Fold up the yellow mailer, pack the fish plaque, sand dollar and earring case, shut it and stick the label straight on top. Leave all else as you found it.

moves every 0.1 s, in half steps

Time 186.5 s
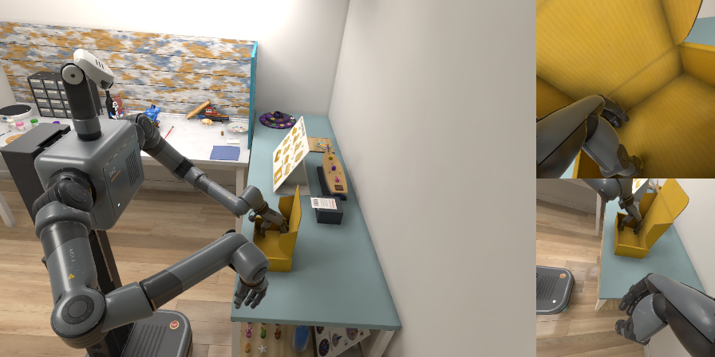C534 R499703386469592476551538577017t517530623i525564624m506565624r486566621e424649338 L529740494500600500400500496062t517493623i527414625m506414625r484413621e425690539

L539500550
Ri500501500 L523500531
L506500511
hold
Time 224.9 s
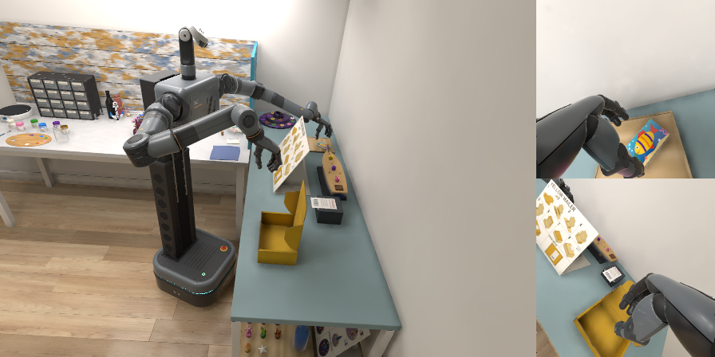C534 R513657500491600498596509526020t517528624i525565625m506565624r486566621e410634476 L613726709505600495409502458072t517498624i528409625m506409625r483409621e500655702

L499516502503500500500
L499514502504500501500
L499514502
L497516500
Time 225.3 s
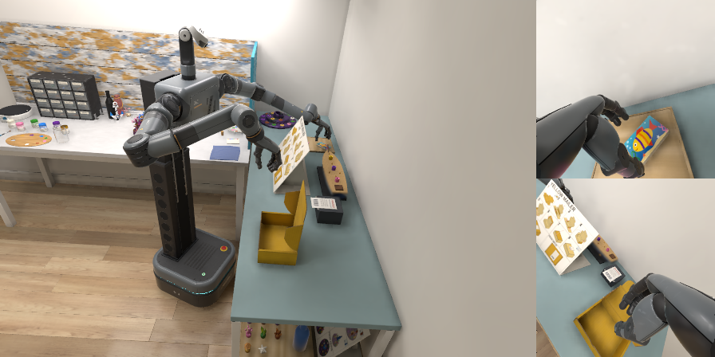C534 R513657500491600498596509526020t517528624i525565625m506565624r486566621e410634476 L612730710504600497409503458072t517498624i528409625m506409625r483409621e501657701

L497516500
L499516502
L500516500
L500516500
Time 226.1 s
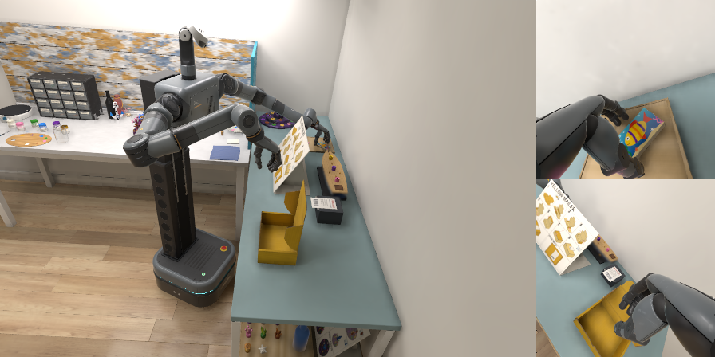C534 R513657500492600498596509526020t517528624i525565625m506565624r486566621e410634476 L612738710504600497409503458072t517498624i528409625m506409625r483409621e502661697

L499520502
L498510499
hold
hold
hold
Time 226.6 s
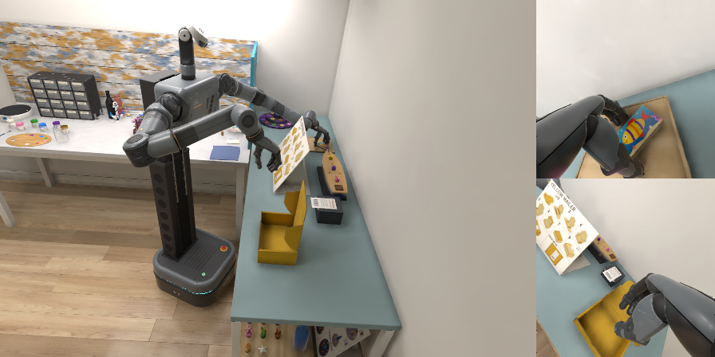C534 R513657500492600498596509526020t517528624i525565625m506565624r486566621e410634476 L612740710505600497409503458072t517497624i528409625m506409625r483409621e502662696

Lt500497500i500504500m500505500r500505500
hold
Li500504500m500505500r500505500
Lt500497500i500504500m500505500r500505500
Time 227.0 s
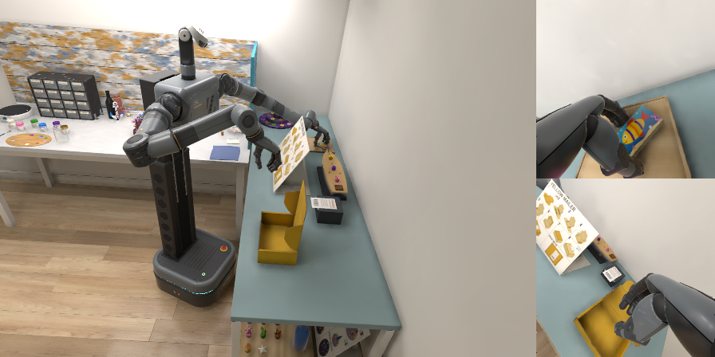C534 R513657500492600498596509526020t517528624i525565625m506565624r486566621e410634476 L612740710505600497409503458067t517496624i527413625m506412625r484414621e502662696

Lt500497500i500504500m500505500r500505500
Lt500496500i500505500m500505500r500505500
Li500505500m500505500r500505500
Lt500496500i500505500m500505500r500505500
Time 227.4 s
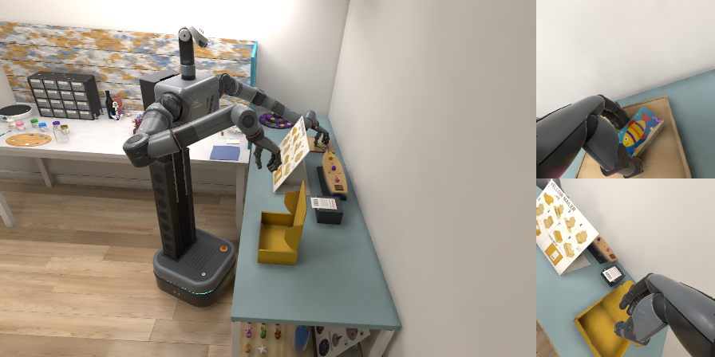C534 R513657500492600498596509526020t517528624i525565625m506565624r486566621e410634476 L612740710504600497409503458059t517494624i527418625m506418625r485421621e502662696

Lt500496500i500501500m500505500r500505500
Lt500501500i500499500m500505500r500505500
Lt500501500m500505500r500505500
Lm500505500r500505500
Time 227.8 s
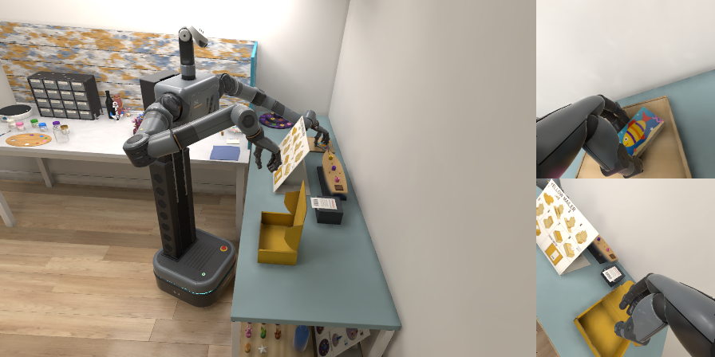C534 R513657500492600498596509526020t517528624i525565625m506565624r486566621e410634476 L612740710505600497409503458057t517494624i527418625m506424625r485427621e502662696

Lm500505500r500505500
Lm500502500r500505500
Lt500494500i500503500r500497500
Lt501489500i500505500
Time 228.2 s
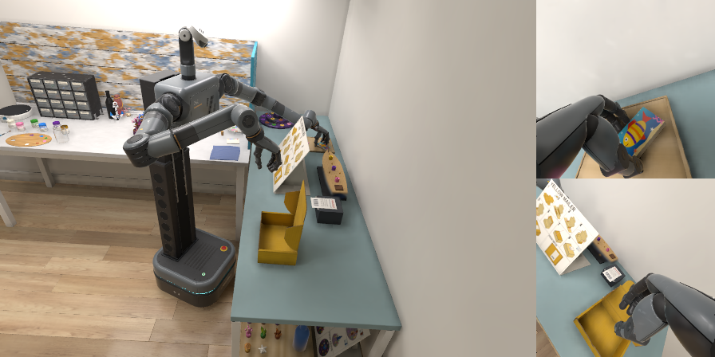C534 R513657500492600498596509526020t517528624i525565625m506565624r486566621e410634476 L612740710505600497409503458056t517495624i527418625m506425625r485430621e502662696

Lt501485499i499507499m500503499
Lm500504499
Lt501486499i499509499m500507499r500502500
Lt501486499m500508499r500503500
Li499509499
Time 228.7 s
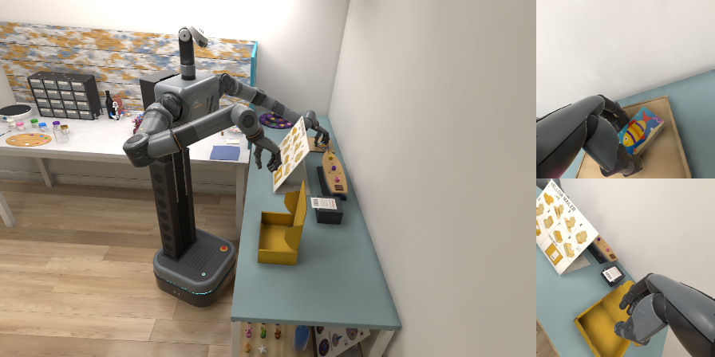C534 R513657500492600498596509526020t517528624i525565625m506565624r486566621e410634476 L612740710505600497409503458052t517492623i527420625m506425625r485429621e502662696

hold
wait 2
L499500502
L499496502e500490506
L499490502
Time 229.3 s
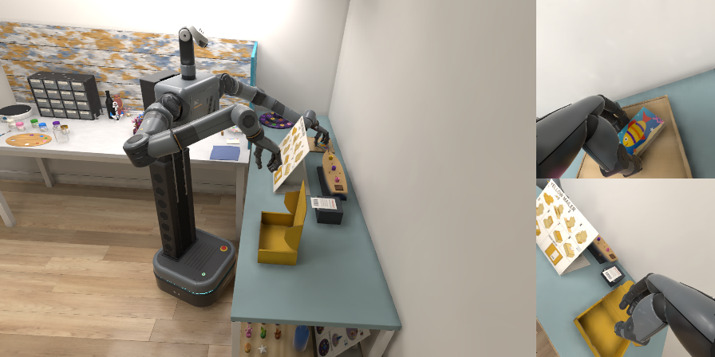C534 R513657500491600498596509526020t517528624i525565625m506565624r486566621e410634476 L612739710504600497409503458052t517492623i527420625m506426625r485429621e502662696

L500484500500498500500
L501468498
L500450500
L498430499
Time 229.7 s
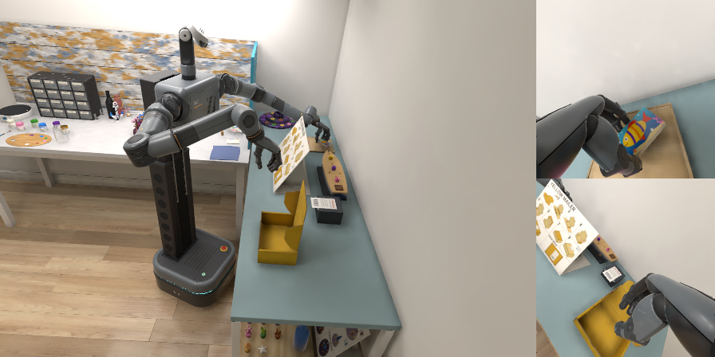C534 R513657500491600498596509526020t517528624i525565625m506565624r486566621e410634476 L612733710504600497410503457052t517492623i527421625m506426625r485429621e501658699

L498424499
L500450500
hold
L501498498
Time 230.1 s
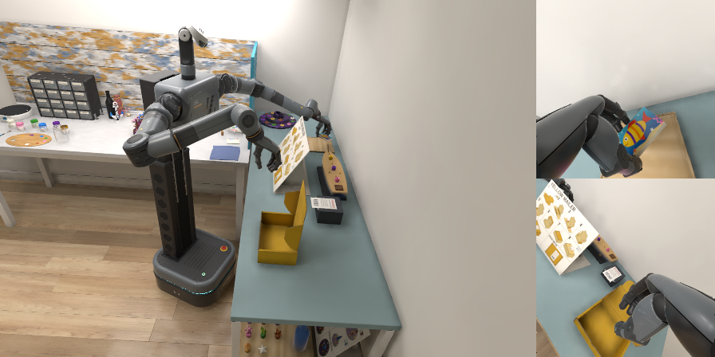C534 R513657500492600498596509526020t517528624i525565625m506565624r486566621e410634476 L612723710504600497410503457052t517492623i527421625m506426625r485430621e499652703

hold
L501492498
L500454497500502500500
L500412494
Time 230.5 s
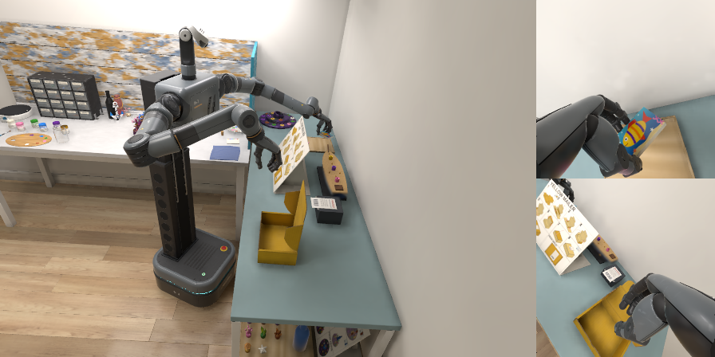C534 R513657500491600498596509526020t517528624i525565625m506565624r486566621e410634476 L613716710505600497409503458052t517492623i527421625m506426625r485430621e499650704

L503394484e497440519
L505398470
L509404457
L511408448
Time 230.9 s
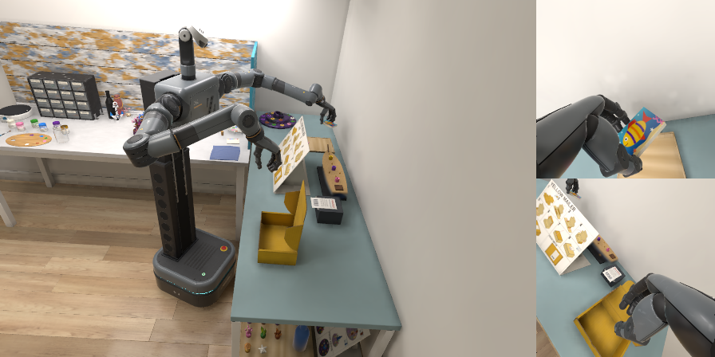C534 R513657500491600498596509526020t517528624i525565625m506565624r486566621e410634476 L614697704505600497409503458052t517492623i527421625m506426625r485430621e499639707

L506412439497500500500
L498420432496502499500
L489428424494502498500
L483434419491502498500
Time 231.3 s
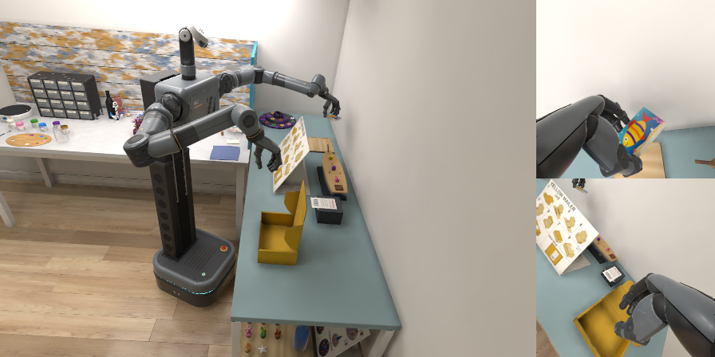C534 R513657500491600498596509526020t517528624i525565625m506565624r486566621e410634476 L613677687506600494409503458052t517492623i527421625m506426625r485430621e500633707

L480440416490502496500
L477446414490502496500e499480502
L474452411491502498500e501482498
L471458408491502498500
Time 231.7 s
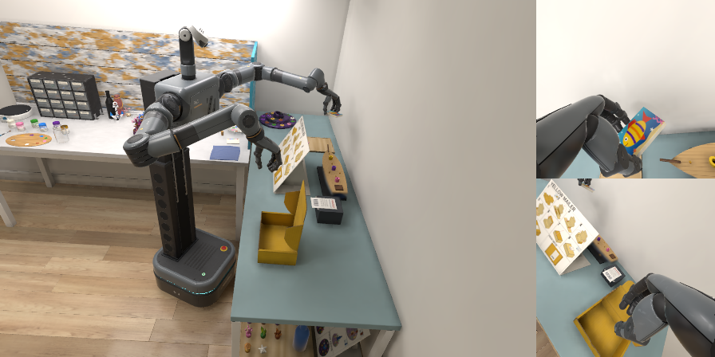C534 R513657500491600498596509526020t517528624i525565625m506565624r486566621e410634476 L609667670509599487409503459052t517492623i527421625m506426625r485430621e500629707

L467466407491502498500
L466468406493502496500
L463480406493502496500
L460486406491502498500
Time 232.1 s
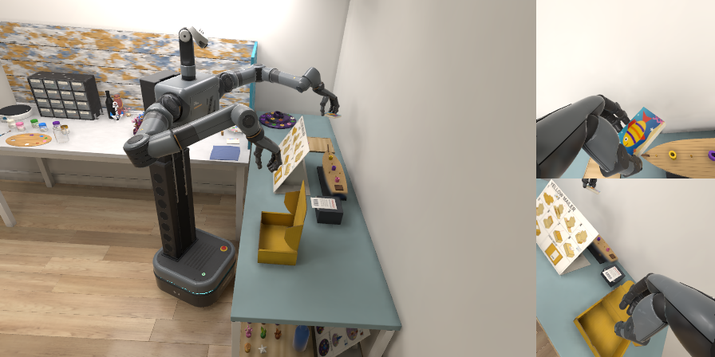C534 R513657500491600498596509526020t517528624i525565625m506565624r486566621e410635476 L600660646512597481408503460052t517492623i527421625m506426625r485430621e502630705

L457492406493502499500
L456496405493502499500
L456500405494502498500
L456502405494502498500e529524470
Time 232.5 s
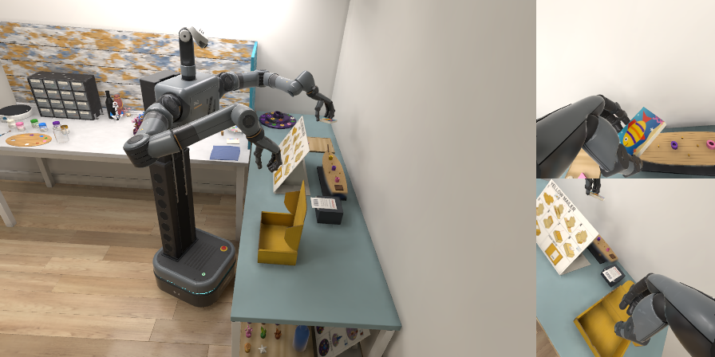C534 R513657500491600498596509526020t517528624i525565625m506565624r486566621e410635476 L591659628513596477408503461052t517492623i527421625m506426625r485430621e507636700

L456502405494502498500e532524464
L454502407494502498500e533524460
L454502407494502498500
L456502405493502499500
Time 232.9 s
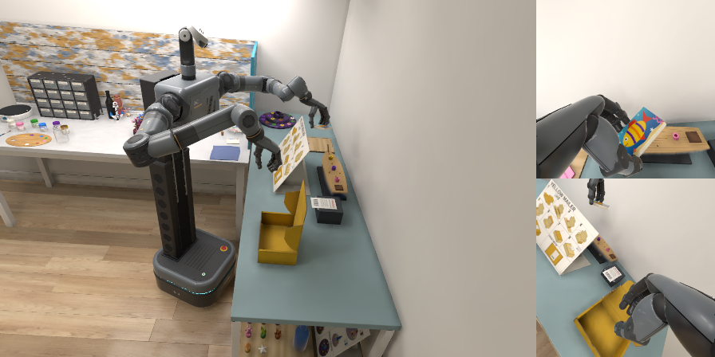C534 R513657500491600498596509526020t517528624i525565625m506565624r486566621e410634476 L579660604515595472408503462052t517492623i527421625m506426625r485430621e514641691

L456502405493502499500
L457502412494502498500
L474500445
hold
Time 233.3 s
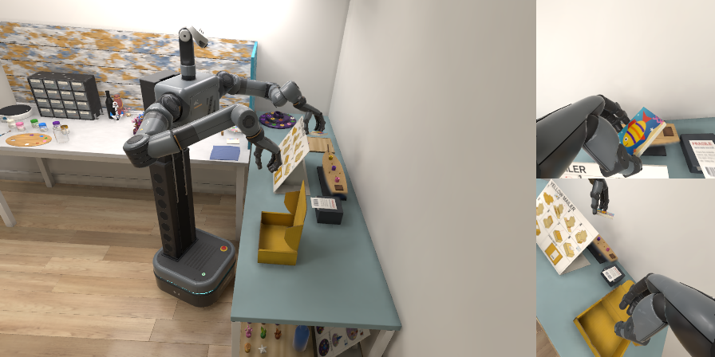C534 R513658500491600498596509526020t517528624i525565625m506565624r486566621e410634476 L572660589516594469407503463052t517492623i527421625m506426625r485430621e521647679

hold
hold
hold
hold
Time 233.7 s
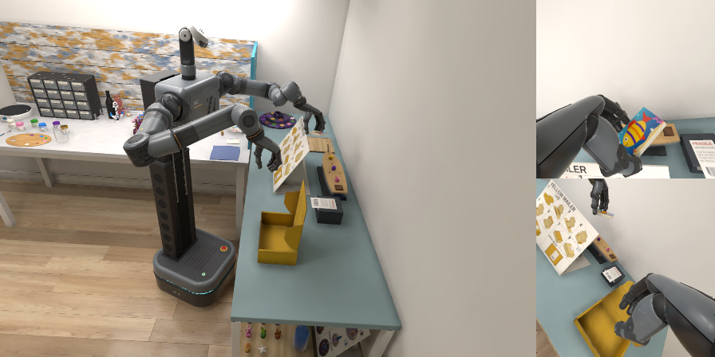C534 R513657500491600498596509526020t517528624i525565625m506565624r486566621e410634476 L572660589515594468407503463052t517492623i527421625m506426625r485430621e521647679

L501500498
hold
hold
hold
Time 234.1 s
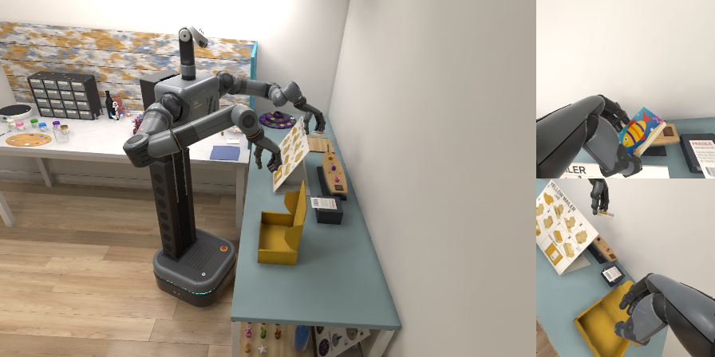C534 R513657500491600498596509526020t517528624i525565625m506565624r486566621e410634476 L573660589515594469407503463052t517492623i527421625m506426625r485430621e521647679

L499500502 B500500498
B500500489
B500500477
R497500497 L498498496 B500500463
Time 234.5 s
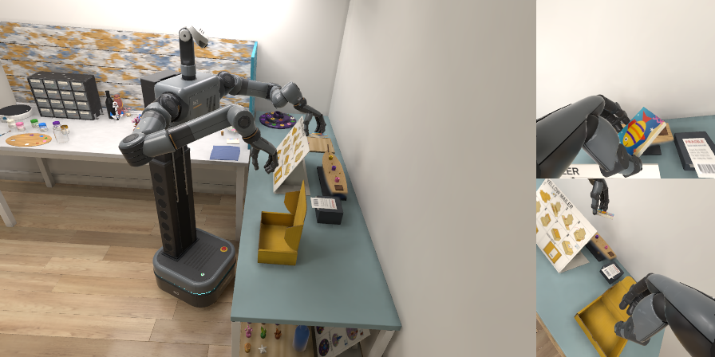C534 R510657497491600498597509523020t517528624i525565625m506565624r486566621e406634476 L572660585514594468406503466052t516492623i527421625m506426625r485430621e523647676

B500500453
R495500496 B500500443
L497498497 B500500436
B500500430
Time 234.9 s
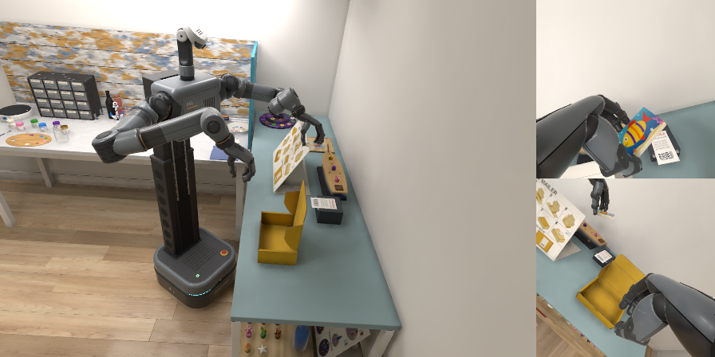C534 R490657482491600500599509507020t517528624i525565625m506565624r486566621e385634479 L566660558509594466402503482052t516492623i527421625m506426625r485430621e533647657

B500500427
R497500500 B500500424
L498498499 B500500423
B500500424
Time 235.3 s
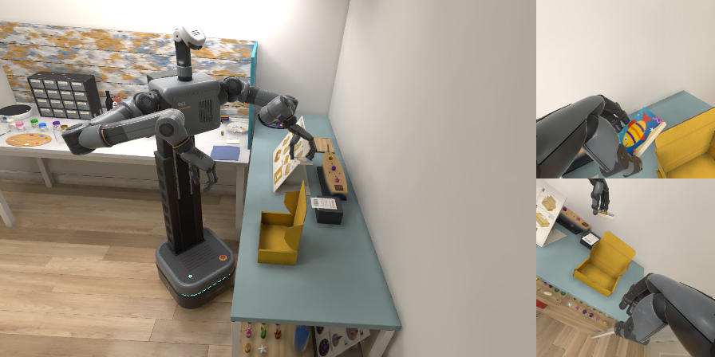C534 R455658467491600502598509481020t517528624i525565625m506565624r486566621e356634489 L548660521500594465400503507052t516492623i527421625m506426625r485430621e541647628

B500500427
B500500433
B500500440
R502498501 L502500504 B500500449
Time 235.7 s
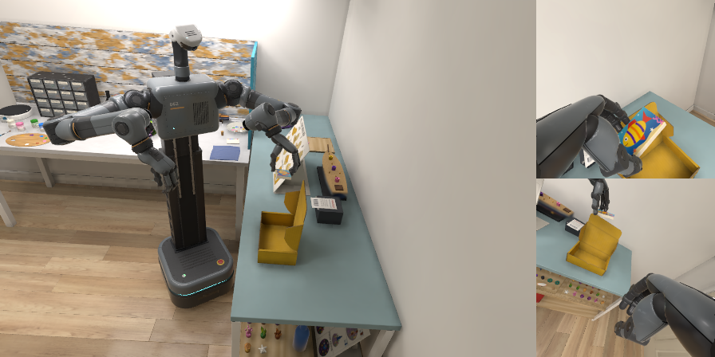C534 R427658462492600504592509462020t517528624i525565625m506565624r486566621e333634504 L528660496493594466404503527052t516492623i527421625m506426625r485430621e542647602

Lt501485499m500507497 B500500459
B500500471
R504500501 L503498503 B500500482
R506500502 L505498504
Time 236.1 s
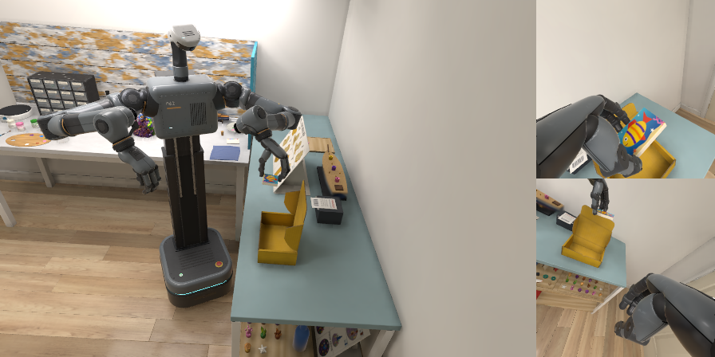C534 R415658461492600504589509455020t517528624i525565625m506565624r486566621e323634512 L519660488491594466406503534052t516492623i527421624m506426624r485430621e541647589

hold
hold
hold
hold
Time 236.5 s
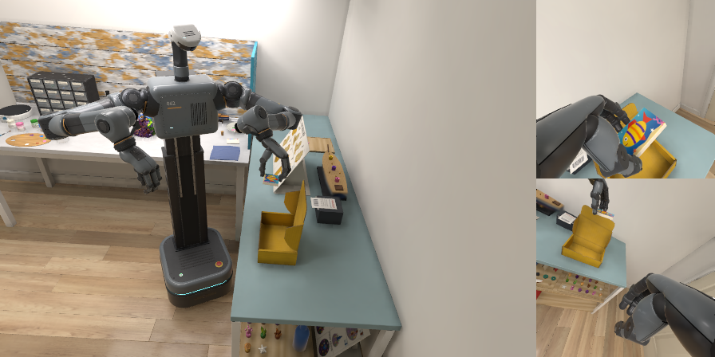C534 R416658461492600504589509455020t517528624i525565625m506565624r486566621e323634512 L520660488490594466406503534052t516492623i527421624m506426624r485430621e541647590

hold
L504542493507498498500
L509588487514498496500
L512604481515498495500
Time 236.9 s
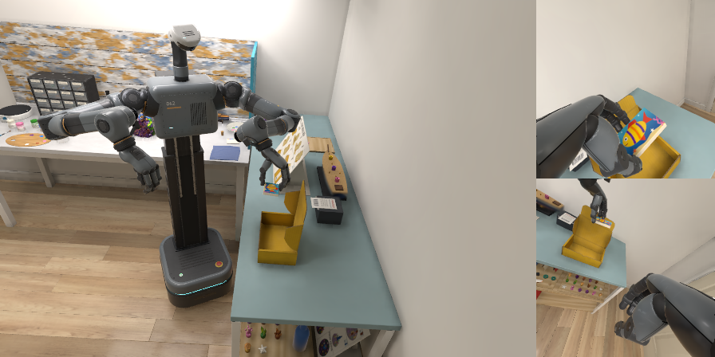C534 R416657462492600504589509455020t517528624i525565625m506565624r486566621e323634512 L521673486493596473406502533052t516492623i526421624m506426624r485430621e540650588

L512604481517498493500
L510602482517498493500e484524478
L509602484515498495500e483522477
L509602484515496495500e478526473
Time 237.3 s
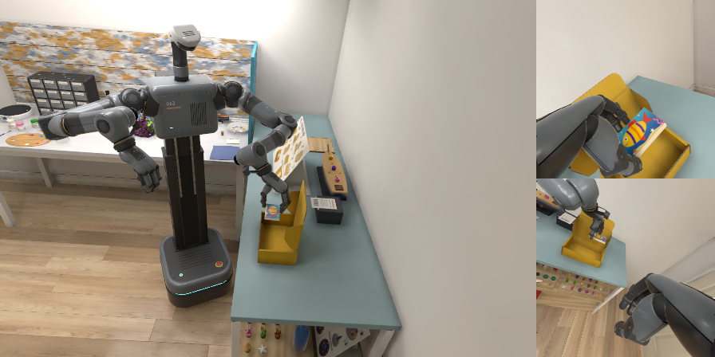C534 R416657461492600504589509455020t517528624i525565625m506565624r486566621e323634512 L524696482498599485405503532052t516492623i526421624m506426624r485430621e537655583

L510602485515496495500e475528470
L515600486512498495500e476528476
L521600489508500497500e478528483
L524600494504500498500e480530493
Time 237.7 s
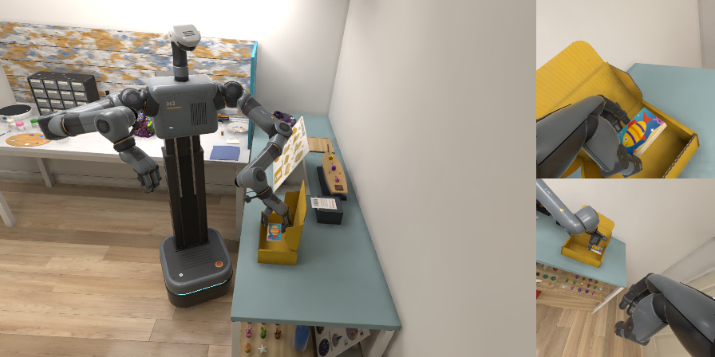C534 R416658461492600504589509455020t517528624i525565625m506565624r486566621e323634512 L528718480501600495405503531052t516492623i526421624m506426624r485430621e531662578

L527598500e481530497
L523592501e483528498
L514582502e483526495
L506562500
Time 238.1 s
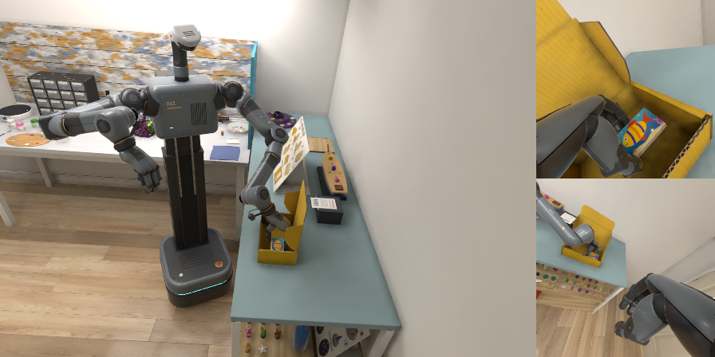C534 R416658461492600504589509455020t517528624i525565625m506565624r486566621e323634512 L532738480501600495405503531052t516492623i526421624m506426624r485430621e527668577

L502540501
L499518502
L499504502500498500500
Lt503484500m500507499
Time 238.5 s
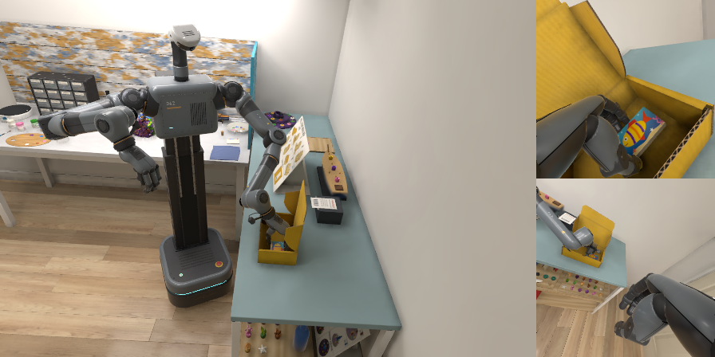C534 R416657462492600504589509455020t517528624i525565625m506565624r486566621e323634512 L532741479501600495405503531052t516492623i526421624m506426624r485430621e525670577

hold
Lt502488500i500505500m500505499
Lt501496500i500502500m500502500
L500500500t500501500i500499500m500499500r500499500
L500494500t500501500i500499500m500499500r500498500
L500480500t500501500i500498500m500498500r500497500
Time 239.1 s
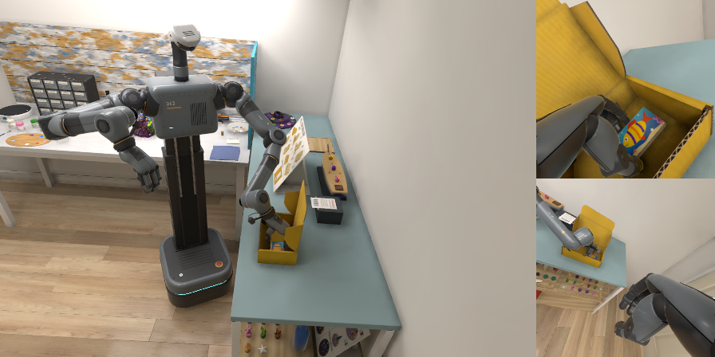C534 R416658462492600504589509455020t517528624i525565625m506565624r486566621e323634512 L532741479501600495405503531055t517494624i527420625m506425624r485429621e525670577

L497442500t500502500i500498500m500497500r500497500
L492406501t500505500i501494500m500492500r499493500
L480392504i501492500m500487500r499487500e526462504
L471394506t500501500r499486500e523462501
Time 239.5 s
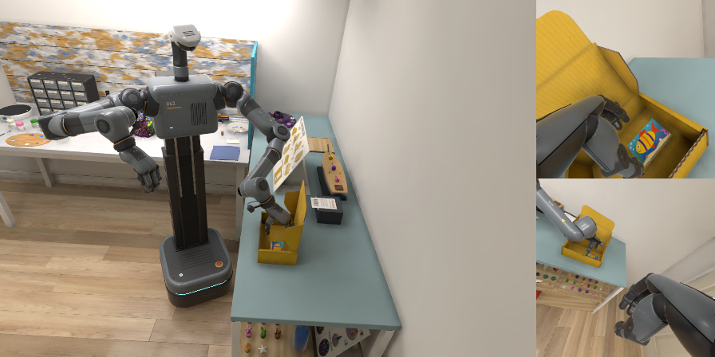C534 R416657461492600504589509455020t517528624i525565625m506565624r486566621e323634512 L530723480501600494405503530067t516498624i527413625m506416625r484420621e530664578

L477394511499498502500r499490500e520468507
L486394522496496502500t500498500m500498500e524470515
L496394531495492503500e526468522
L502394537493490505500e526468528
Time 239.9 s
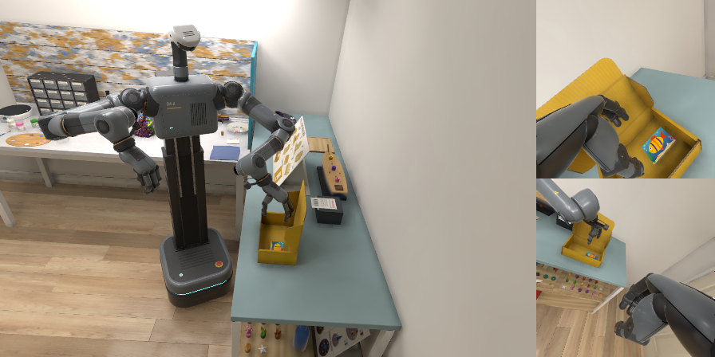C534 R416658461492600504589509455020t517528624i525565625m506565624r486566621e323634512 L526700484500600491404503527070t516497624i527410625m506411625r484410621e535657581

L505394537492490503500e523468525
L507396538492492503500e522468527
L510398540493492505500e520466528
L519404546495494503500
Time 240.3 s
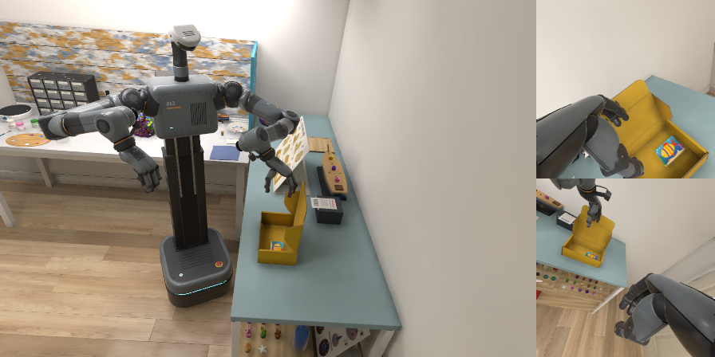C534 R416657461492600504589509455020t517528624i525565625m506565624r486566621e323634512 L528678492498599484402501520070t516497624i527410625m506410625r484410621e540650588

L533416556e526448552
L550432568e529432576
L564452572504504501500e521436588
L573472575507508501500
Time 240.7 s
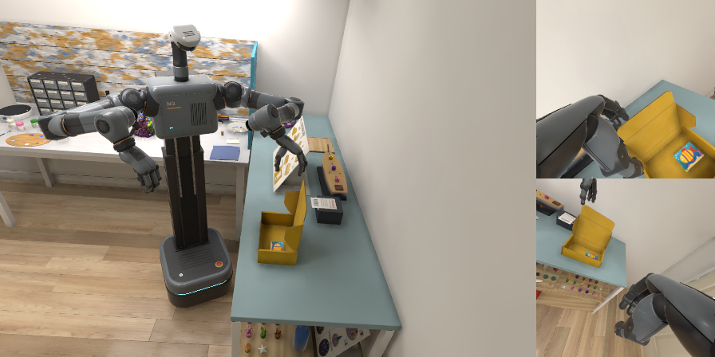C534 R416658461492600504589509455020t517528624i525565625m506565624r486566621e323634512 L538663506497599483402501520070t516497624i527410625m506410625r484410621e545638603

L577486573507510498500
L578492571507510498500
L575494569507510498500e477406596
L572494566507510498500e459374583
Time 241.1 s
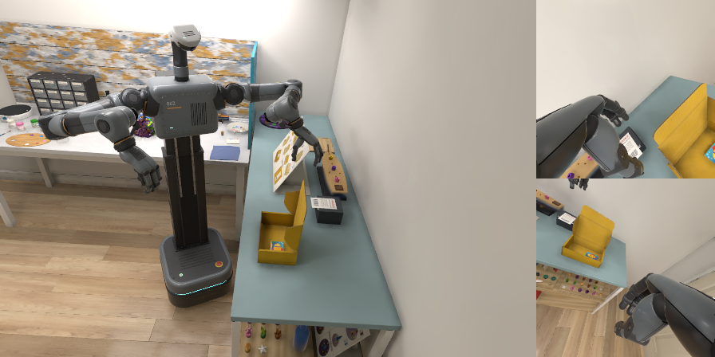C534 R416658461492600504589509455020t517528624i525565625m506565624r486566621e323635512 L556661522497599489404500528070t516497624i527410625m506410625r484410621e544622626

L566494561508510497500e439348558
L562494557507508498500e430358532
L566494558507508498500
L574494565505510497500
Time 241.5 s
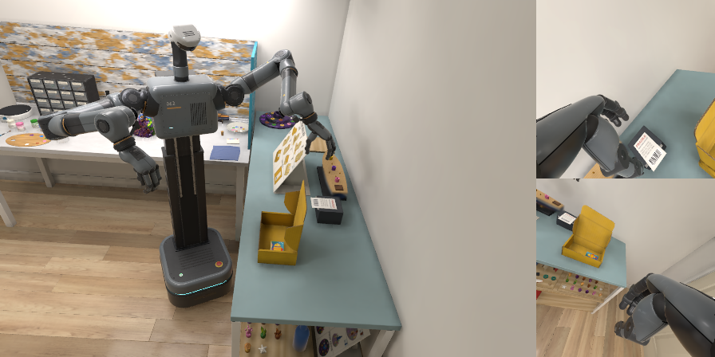C534 R416657461492600504589509455020t517528624i525565625m506565624r486566621e323635512 L571660535498600495406500535070t516497624i527410625m506410625r484410621e530594635

L581494571505510497500
L583494573507510498500
L569496561507508498500
L536496532
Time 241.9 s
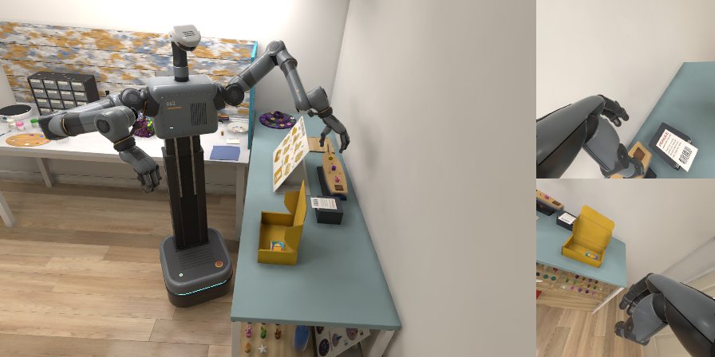C534 R416657462492600504589509455020t517528624i525565625m506565624r486566621e323635512 L588659550500600500409500542070t516497624i527410625m506410625r484410621e523587638

L509498508
hold
hold
hold
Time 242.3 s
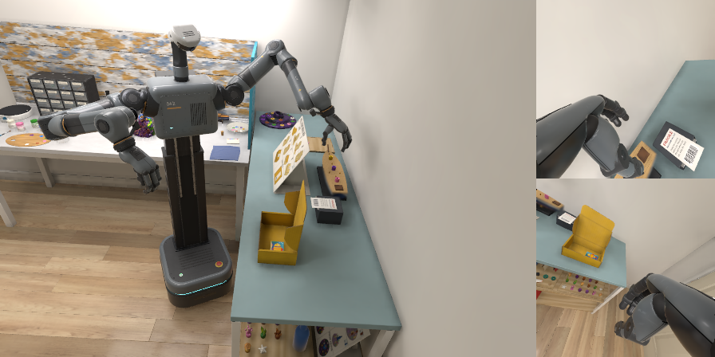C534 R416658461492600504589509455020t517528624i525565625m506565624r486566621e323635512 L589659551500600500409500542070t516497624i527410625m506410625r484410621e523586638

hold
L499502502
hold
hold
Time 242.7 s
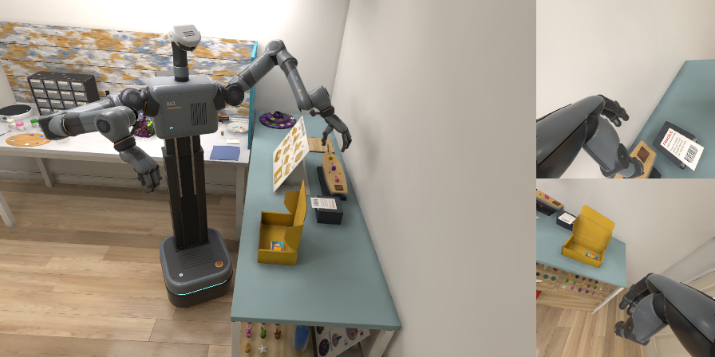C534 R416657462492600504589509455020t517528624i525565625m506565624r486566621e323635512 L589659551500600500409500542070t516497624i527410625m506410625r484410621e523586638

hold
Lt500501500i500498500m500503499
L500500500t500505500i500493501m500520493r501509499
Lt500511499i501488500m500536477r503533486
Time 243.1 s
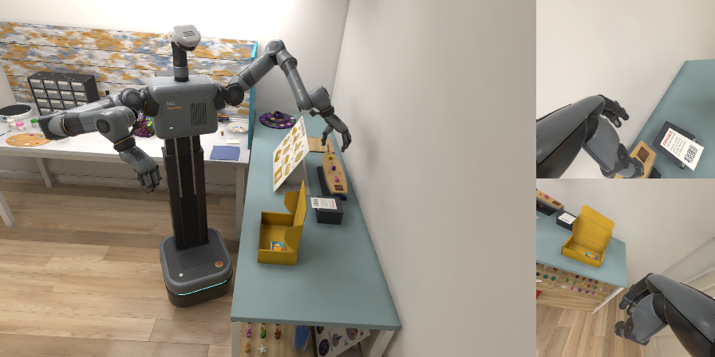C534 R416657461492600504589509455020t517528624i525565625m506565624r486566621e323635512 L589659551500600500409500542070t516497624i528409625m506413624r484411621e523586638

Lt500514499i501489499m500538463r503546462
Lt501511498i501492498m500523461r502535452
Lr501514467
Lm500501490
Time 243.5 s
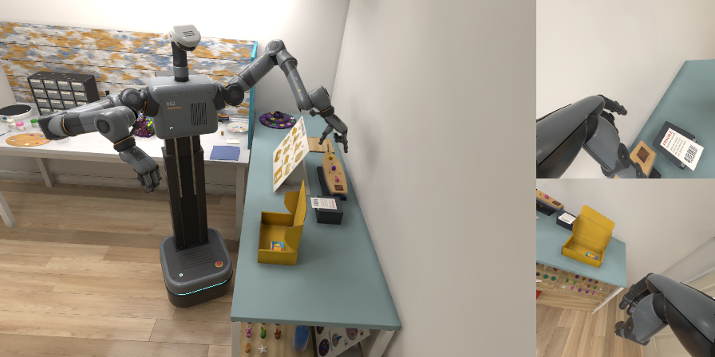C534 R416658461492600504589509455020t517528624i525565625m506565624r486566621e323635512 L589659551500600500409500542070t517512622i529395624m506456578r487460574e523586638

Lm500500497r500501494
Lr500500495
hold
hold
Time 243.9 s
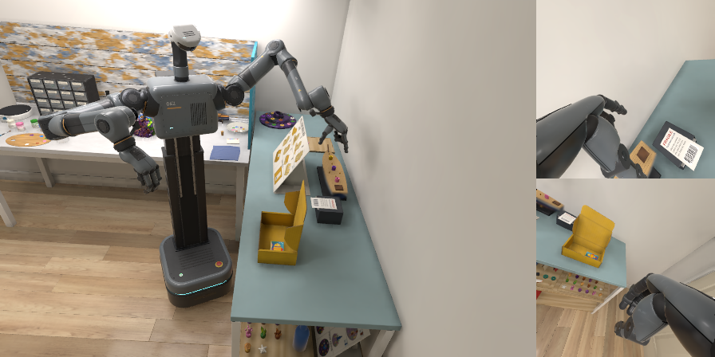C534 R416657461492600504589509455020t517528624i525565625m506565624r486566621e323635512 L589659551500600500409500542071t517513622i529394623m506456575r487460567e523586638

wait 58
B500500499
B503500491
B508500476
L500500494 B513500459
